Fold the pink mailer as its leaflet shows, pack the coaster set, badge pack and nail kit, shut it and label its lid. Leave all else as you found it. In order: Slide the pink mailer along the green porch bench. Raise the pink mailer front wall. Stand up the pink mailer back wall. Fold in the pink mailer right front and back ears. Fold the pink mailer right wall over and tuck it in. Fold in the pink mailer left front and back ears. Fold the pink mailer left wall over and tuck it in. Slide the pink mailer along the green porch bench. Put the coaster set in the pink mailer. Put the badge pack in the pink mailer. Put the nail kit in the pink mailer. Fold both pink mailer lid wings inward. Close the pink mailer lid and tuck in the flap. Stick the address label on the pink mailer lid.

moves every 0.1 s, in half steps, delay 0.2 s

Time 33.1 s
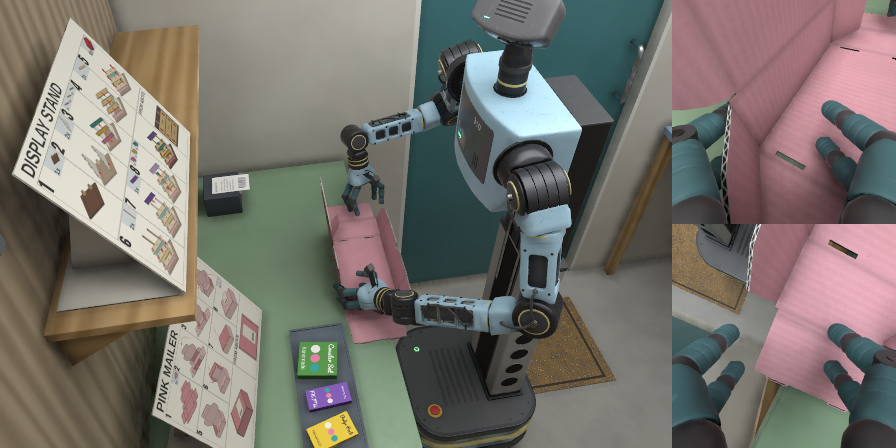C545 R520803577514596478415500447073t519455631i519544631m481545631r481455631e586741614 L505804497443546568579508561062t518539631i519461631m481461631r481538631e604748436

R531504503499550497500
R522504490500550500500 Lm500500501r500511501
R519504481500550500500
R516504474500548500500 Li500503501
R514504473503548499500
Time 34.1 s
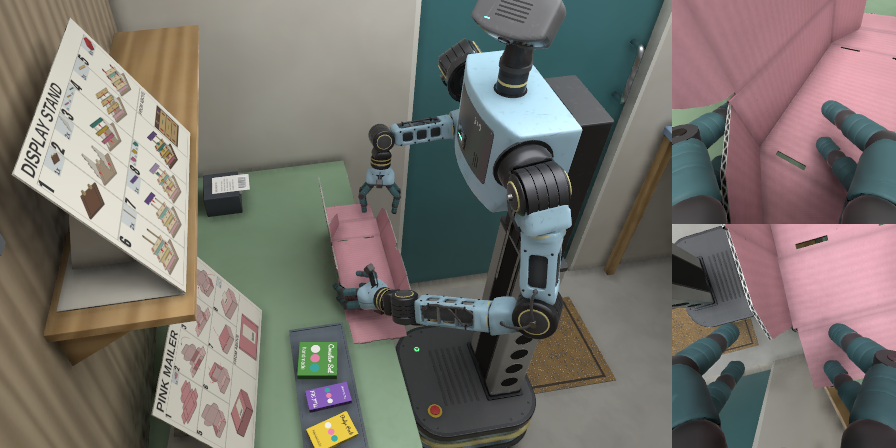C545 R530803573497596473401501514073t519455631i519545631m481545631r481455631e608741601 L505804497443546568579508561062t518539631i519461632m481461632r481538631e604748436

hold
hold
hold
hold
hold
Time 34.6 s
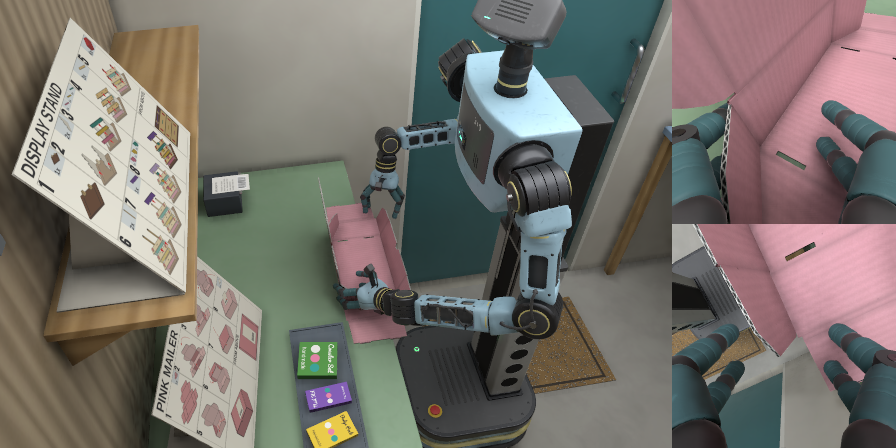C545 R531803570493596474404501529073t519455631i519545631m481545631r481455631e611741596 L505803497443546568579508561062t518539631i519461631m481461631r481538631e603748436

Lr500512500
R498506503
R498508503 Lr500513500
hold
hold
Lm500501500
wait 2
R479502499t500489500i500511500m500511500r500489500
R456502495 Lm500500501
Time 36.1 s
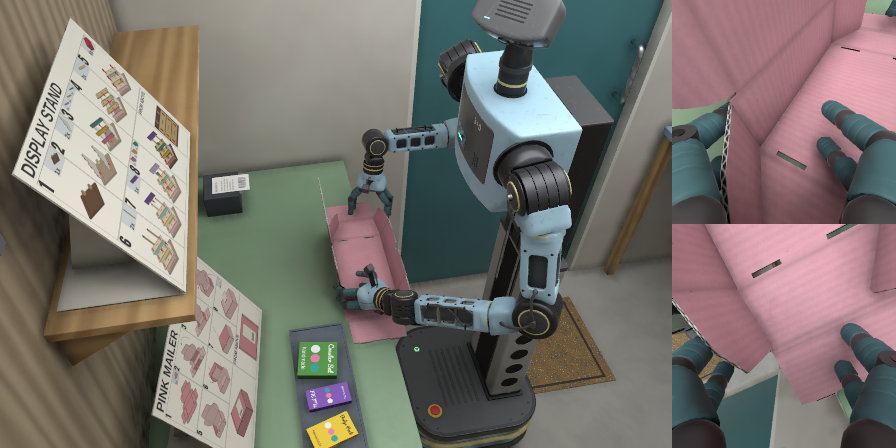C545 R520803568494596474404501529095t519444631i519555631m481555631r481445631e602745596 L505804497443546568579508561062t518539631i519461631m481461632r481539631e603748436

R442502491499498502500
R469502486499486502500t500502500 Lm500500499
R488502477497474501500
R503504469497462501500t500502501 Lr500513500
R510504460496456502500t500502501
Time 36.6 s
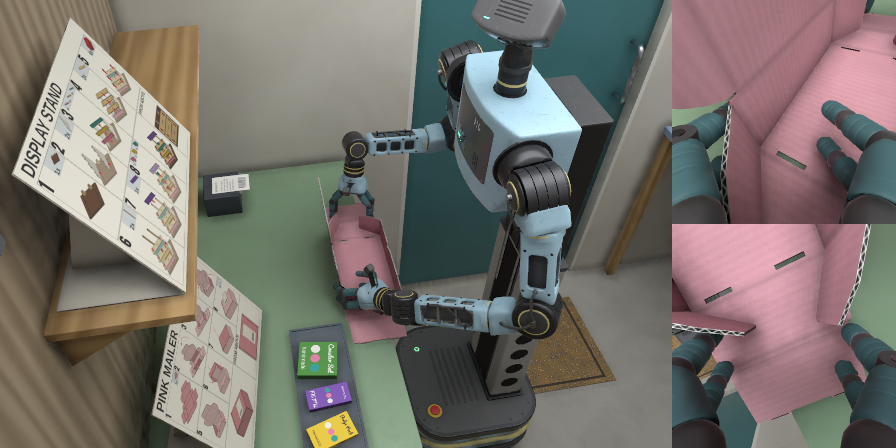C545 R508803566494596474403501525097t519443631i519555631m481556631r481444631e588749595 L505804497443546568579508561062t518539631i519461631m481461631r481539631e604748436

R516504447496456502500
R522504434497458501500
R523504423498466499500
R522504417498476499500 Lr500514501
R519504418498484499500
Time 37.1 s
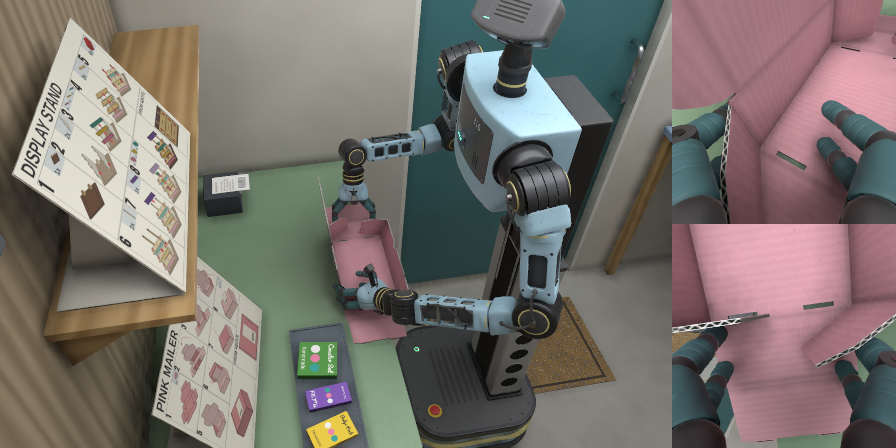C545 R510803555502596472400500496095t518445632i519556631m481556631r481444631e584749596 L505804497443546568579508561062t518539631i519461631m481461631r481539631e604748436

R517502426498490499500t500499499
R508502451
Ri500501500
Rt500498500
Ri500502500 Lm500500501
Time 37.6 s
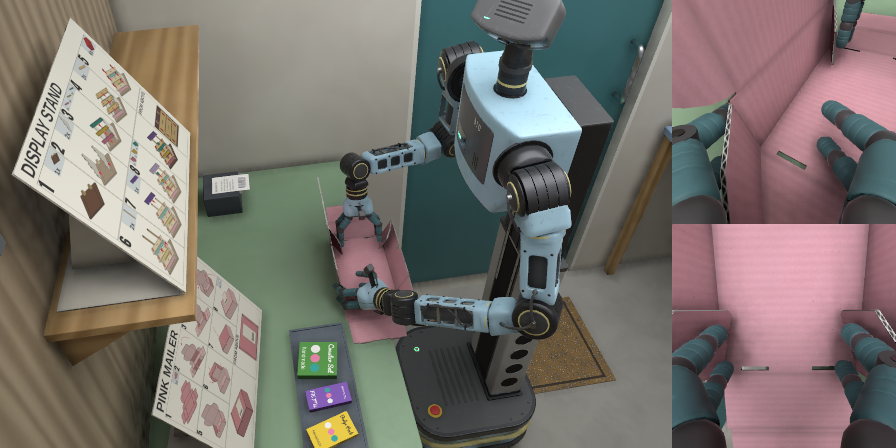C545 R513803541505596472401501486094t518445631i519555631m481556631r481444631e582751591 L505803497443546568579508561062t518539631i519461631m481461631r481539631e604748436

Lr500514500
Rt501499500 Li500504500
hold
R500504519499500502500
R496506549497500505500
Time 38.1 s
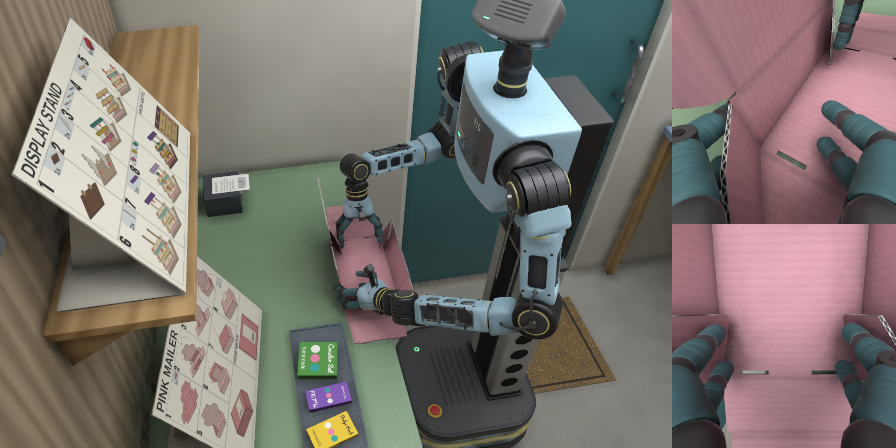C545 R513803540505596472401501486096t519444631i519556631m481556631r481444631e582751590 L505803497443546568579508561062t518539631i519461631m481461632r481539631e604748436

R490508585495502509500e511492525
R489508615494504510500 Li500503500m500501499
R501508629491508511500
R529508630487514511500
R556508628480520509500t499500500i500499500
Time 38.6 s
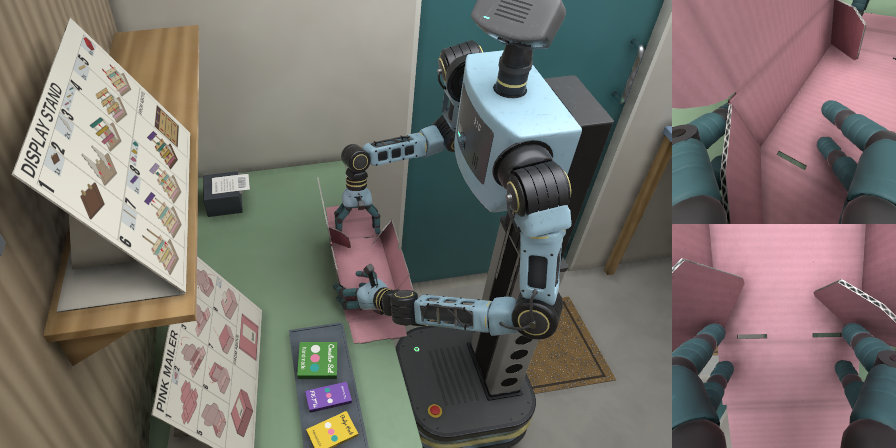C545 R512804553500595469401496487097t519444631i519556631m481556631r481444631e585749595 L505803497443546568579508561062t518539631i519461631m481461631r481539631e604748436

R574508625478524510500
R581514621476528509500
R579522620477532507500e587462499 Lm500499500
R572532609478534505500e567472487
R561542593482532503500e545484480
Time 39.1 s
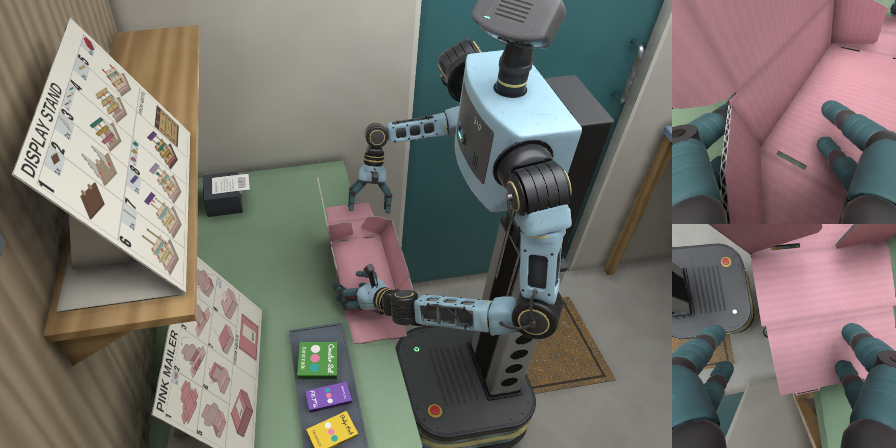C545 R523805578488589456401489503096t518443631i519556631m481556631r481444631e604741604 L505803497443546568579508561062t518539631i519461631m481462631r481539631e603748436

R546556563485526502500
R527568528490518501500 Lr500514499
R514572499 Lm500500501
R506566478496506500500
R503534472 Lm500500501
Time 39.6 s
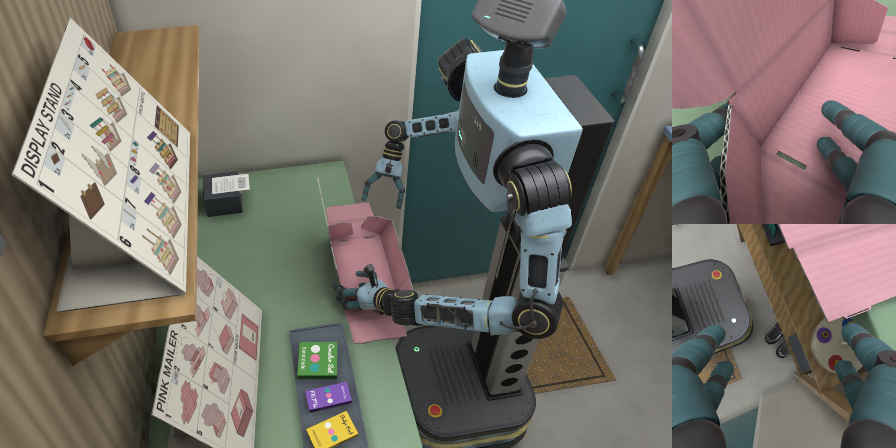C545 R533814592477583449404488523096t518443631i519556631m481556631r481444631e613737601 L505804497443546568579508561062t518539631i519461631m481461631r481539631e603748436

R503488472499502502500
R503448472500502504500
R504426467499504506500 Lr500513501
R500422453498504508500i500499500
R495424439498504511500 Li500504500m500500499
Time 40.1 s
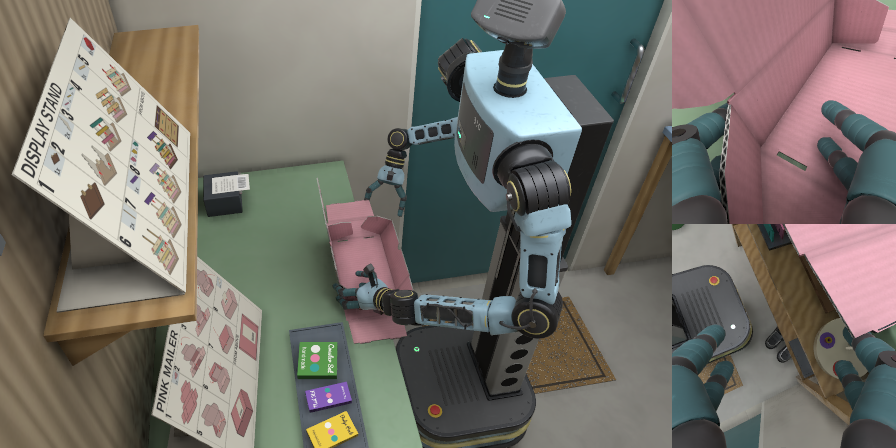C545 R534815586474582449404486526098t518443631i519558631m481556631r481444631e615738598 L505804497442546568579508561062t518539631i519461631m481461632r481539630e603748436

R488432432503504514500
R479440431512502519500i500497501
R475452433518504525500i500497501
R478464433522508530500
R478474435520512529500i500498501
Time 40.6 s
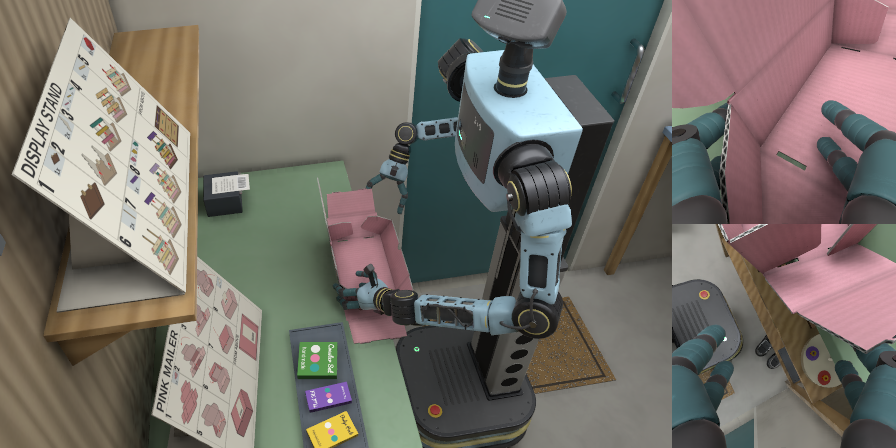C545 R532800574465581453407477529097t518443631i519556631m481556631r481444631e623733592 L505804497443546568579508561062t518539631i519461631m481461631r481539631e603748436

R481484439515514525500 Lm500501500
R473492448509506520500e499510429
R459496459503494511500
R452496464499478506500i500501500 Li500505499
R455496466497466501500
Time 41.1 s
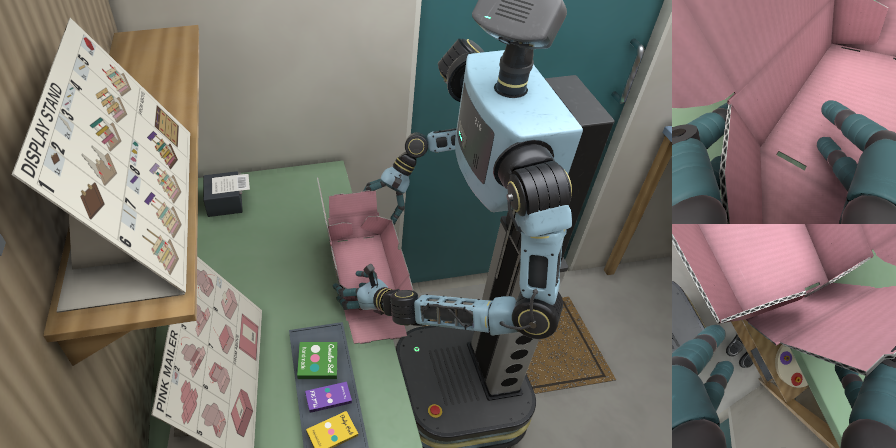C545 R526795562449578465415458531095t518443631i519554632m481556631r481444631e629730579 L505804497443546568579508561062t518539631i519461631m481461631r481539631e603748436

R465498462496460495500t501501500
R475502459495458490500t501502500i500502499 Lr500514501
R483506459492464479500
R489512465492472467500 Li500504500m500500501
R492514471498482461500t500503501i500501500
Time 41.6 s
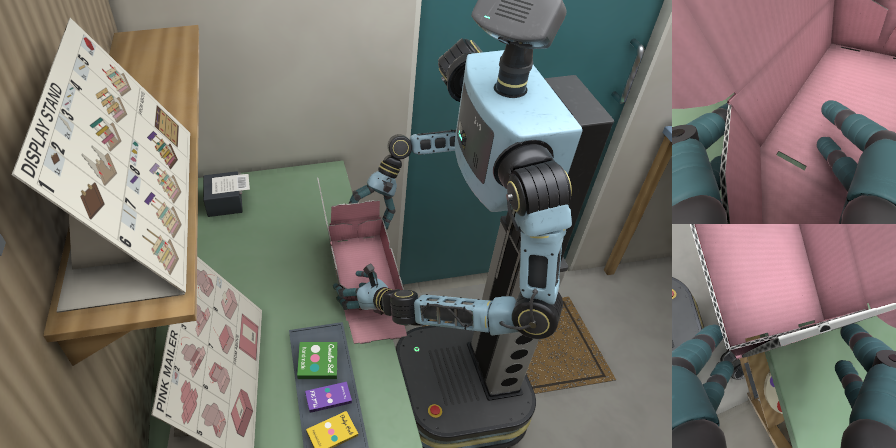C545 R519794553460578452409460511097t519443631i519555631m481556631r481444631e619739584 L505804497443546568579508561062t518539631i519461631m481461631r481539631e603748436

R492516479509488461500
R492514486517492468500 Lr500515500
R494512494t500503501 Li500505500
hold
hold
